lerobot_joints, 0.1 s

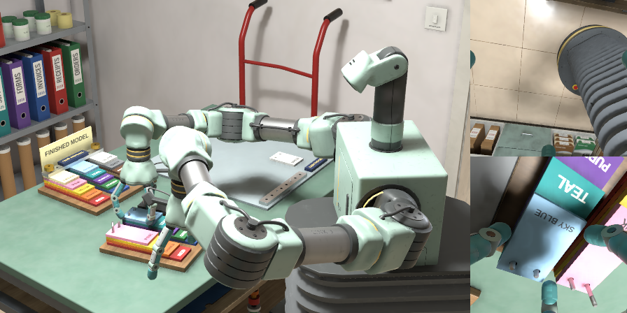R joints 77 43 -65 82 -142 123 108, 574 -290 907, 4 9 -100, 41 90 10, 78, tips 0 -49 147, 39 24 147, -39 24 147. L joints 109 37 -85 112 -113 122 -55, 428 150 1049, 0 0 -100, 0 -100 0, 142, tips 0 82 147, 71 -41 147, -71 -41 147. Torso joints 310. Base. Camera 369 1353 1840, -2 -90 -43, -100 3 -1
{"right_j1.pos": 77.3, "right_j2.pos": 42.9, "right_j3.pos": -65.5, "right_j4.pos": 81.9, "right_j5.pos": -141.5, "right_j6.pos": 122.8, "right_j7.pos": 108.2, "right_grip.pos": 55, "right_thumb_x.pos": 0.0, "right_thumb_y.pos": -48.7, "right_thumb_z.pos": 146.8, "right_index_x.pos": 39.2, "right_index_y.pos": 24.3, "right_index_z.pos": 146.7, "right_middle_x.pos": -39.4, "right_middle_y.pos": 23.8, "right_middle_z.pos": 146.9, "left_j1.pos": 108.5, "left_j2.pos": 36.7, "left_j3.pos": -85.4, "left_j4.pos": 111.7, "left_j5.pos": -112.7, "left_j6.pos": 122.4, "left_j7.pos": -55.1, "left_grip.pos": 100, "left_thumb_x.pos": 0.0, "left_thumb_y.pos": 82.0, "left_thumb_z.pos": 146.6, "left_index_x.pos": 71.1, "left_index_y.pos": -41.0, "left_index_z.pos": 146.5, "left_middle_x.pos": -71.1, "left_middle_y.pos": -41.0, "left_middle_z.pos": 146.5, "t1.pos": 310.4, "forward.pos": 0.0, "left.pos": 0.0, "turn_left.pos": 0.0}

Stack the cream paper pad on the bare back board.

{"right_j1.pos": 80.7, "right_j2.pos": 43.5, "right_j3.pos": -66.4, "right_j4.pos": 82.1, "right_j5.pos": -140.9, "right_j6.pos": 125.7, "right_j7.pos": 107.4, "right_grip.pos": 56, "right_thumb_x.pos": 0.0, "right_thumb_y.pos": -48.1, "right_thumb_z.pos": 146.8, "right_index_x.pos": 40.9, "right_index_y.pos": 24.6, "right_index_z.pos": 146.1, "right_middle_x.pos": -40.7, "right_middle_y.pos": 23.9, "right_middle_z.pos": 146.9, "left_j1.pos": 108.5, "left_j2.pos": 36.7, "left_j3.pos": -85.4, "left_j4.pos": 111.7, "left_j5.pos": -112.7, "left_j6.pos": 122.4, "left_j7.pos": -55.1, "left_grip.pos": 100, "left_thumb_x.pos": 0.0, "left_thumb_y.pos": 82.0, "left_thumb_z.pos": 146.6, "left_index_x.pos": 71.1, "left_index_y.pos": -41.0, "left_index_z.pos": 146.5, "left_middle_x.pos": -71.1, "left_middle_y.pos": -41.0, "left_middle_z.pos": 146.5, "t1.pos": 310.4, "forward.pos": 0.1, "left.pos": 0.1, "turn_left.pos": 0.0}
